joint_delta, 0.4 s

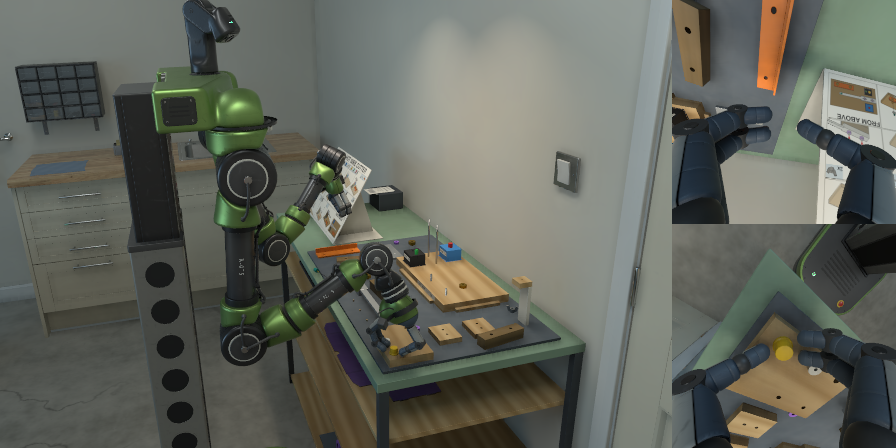R joints 3 -11 134 -22 -96 -146, 384 -264 33, -9 8 -99, -71 70 12, 27, tips 0 -23 129, 12 21 131, -12 21 131. L joints 25 11 127 -34 -108 -121, 463 448 138, 27 2 -96, -14 99 -2, 25, tips 0 22 130, 12 -20 130, -12 -20 131. Torso joints 585. Base. Camera -30 -1375 778, 24 91 -34, 96 -26 -3

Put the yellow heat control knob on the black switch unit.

R501498498500505501491t500504501i500495500m500495500 L500500500500500500501t500500500i500499500m500500500 B500500500
